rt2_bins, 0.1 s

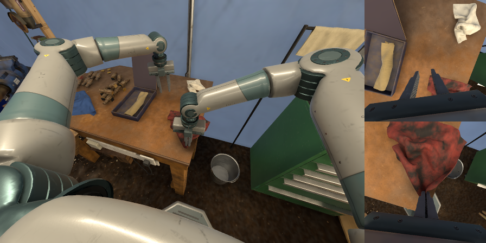R 444 98 86, 1 0 -100, 18 -98 0, 3. L 699 319 180, 8 0 -100, 43 -90 3, 40. Base. Head 18 50. Camera 130 26 641, 61 20 -77, 31 -95 0

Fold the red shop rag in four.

0 128 128 128 128 128 128 246 128 128 128 128 128 128 176 128 128 128 128 128
